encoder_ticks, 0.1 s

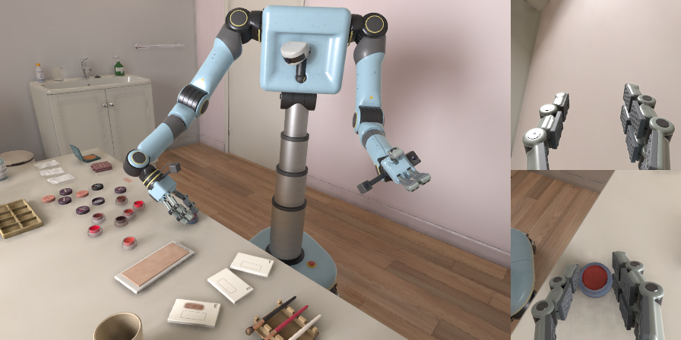R joints 34 24 33 71 -84 69, 520 -323 25, 16 76 -64, 98 -21 -1, 35. L joints 30 -1 59 -24 27 72, 742 195 315, 91 -18 38, 41 61 -68, 55. Torso joints 502. Camera 1395 -77 579, -91 -6 -41, -8 100 3
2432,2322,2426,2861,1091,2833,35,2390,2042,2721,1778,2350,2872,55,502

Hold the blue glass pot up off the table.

2432,2322,2425,2861,1091,2832,26,2390,2042,2721,1777,2349,2872,55,502
